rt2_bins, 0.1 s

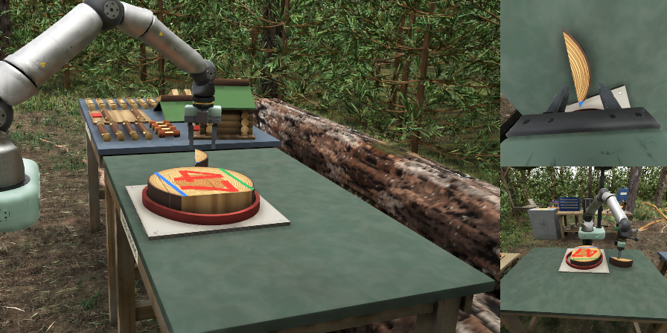R 615 249 102, 0 1 -100, 95 -31 0, 57. Base. Camera 170 -1289 497, 35 89 -28, 93 -36 4

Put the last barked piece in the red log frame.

0 129 132 127 128 128 132 123 128 128 128
